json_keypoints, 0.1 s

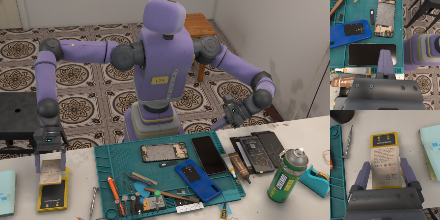R 417 -434 68, 76 -6 -65, -8 -100 0, 61. L 380 101 112, -5 -76 -64, -100 7 0, 0. Camera 1097 -325 918, -70 24 -68, 25 97 8
{"right": {"points": [326.1, -426.8, 145.1, 420.6, -393.3, 67.7, 414.2, -474.3, 67.5]}, "left": {"points": [385.7, 192.7, 189.2, 369.7, 101.7, 112.0, 389.7, 100.3, 112.1]}}

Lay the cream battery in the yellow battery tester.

{"right": {"points": [330.7, -426.3, 143.1, 425.0, -395.4, 65.7, 419.0, -471.1, 65.5]}, "left": {"points": [385.7, 192.7, 189.0, 369.8, 101.7, 111.9, 389.8, 100.3, 112.0]}}
